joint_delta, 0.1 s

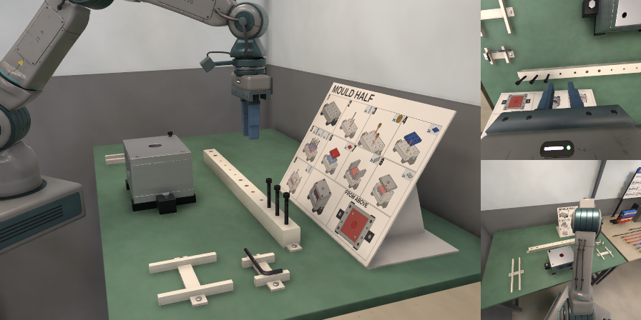R joints 57 34 -17 78 9 69 -33, 284 -536 1042, -1 0 -100, 65 76 -1, 27. Torso joints 509. Base. Camera -532 -1006 1263, 82 50 -29, 51 -86 -3

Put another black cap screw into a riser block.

R541562506430516508470500 B500500500
